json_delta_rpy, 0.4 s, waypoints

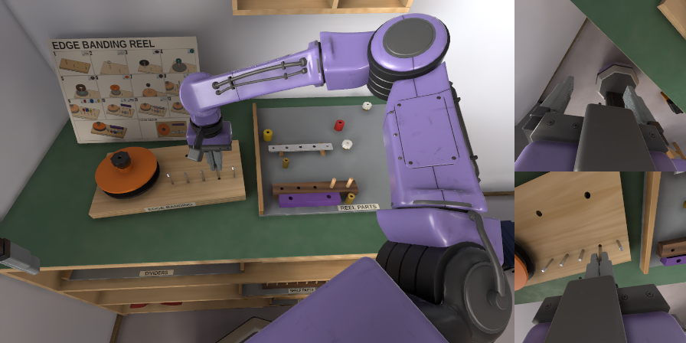R 515 -158 894, 0 0 -100, -49 -87 0, 7. L 428 277 950, 0 0 -100, 0 -100 0, 94. Base. Head -31 52. Camera 114 -39 1382, 52 -32 -79, -52 -85 0

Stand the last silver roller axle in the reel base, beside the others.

{"right": {"position": {"x": 1.6, "y": -0.9, "z": -2.6}, "rotation": {"roll": 0.0, "pitch": -0.2, "yaw": 0.0}, "grip": 0.00}, "left": {"position": {"x": -0.1, "y": 0.0, "z": 0.1}}, "head": {"pan": -0.1, "tilt": 0.0}}
